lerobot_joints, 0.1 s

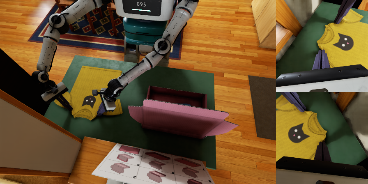R joints 83 39 -108 41 -55 59 -64, 640 -358 18, 21 31 -93, 82 -57 0, 2. L joints 70 -16 -81 27 77 -48 -16, 633 -165 19, 31 -45 -84, -82 -57 0, 3. Torso joints 328. Base. Camera 918 180 903, -46 -15 -87, -22 97 -5
{"right_j1.pos": 82.5, "right_j2.pos": 39.0, "right_j3.pos": -108.4, "right_j4.pos": 41.1, "right_j5.pos": -55.2, "right_j6.pos": 59.0, "right_j7.pos": -63.7, "right_grip.pos": 2, "left_j1.pos": 70.4, "left_j2.pos": -15.7, "left_j3.pos": -80.9, "left_j4.pos": 27.2, "left_j5.pos": 77.4, "left_j6.pos": -47.8, "left_j7.pos": -16.0, "left_grip.pos": 2, "t1.pos": 327.6, "forward.pos": 0.0, "left.pos": 0.0, "turn_left.pos": 0.0}

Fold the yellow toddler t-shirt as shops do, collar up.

{"right_j1.pos": 84.8, "right_j2.pos": 40.1, "right_j3.pos": -108.7, "right_j4.pos": 43.3, "right_j5.pos": -56.2, "right_j6.pos": 60.9, "right_j7.pos": -63.9, "right_grip.pos": 0, "left_j1.pos": 72.0, "left_j2.pos": -14.1, "left_j3.pos": -80.6, "left_j4.pos": 30.9, "left_j5.pos": 77.1, "left_j6.pos": -50.1, "left_j7.pos": -15.3, "left_grip.pos": 0, "t1.pos": 327.5, "forward.pos": -0.2, "left.pos": 0.0, "turn_left.pos": 0.0}
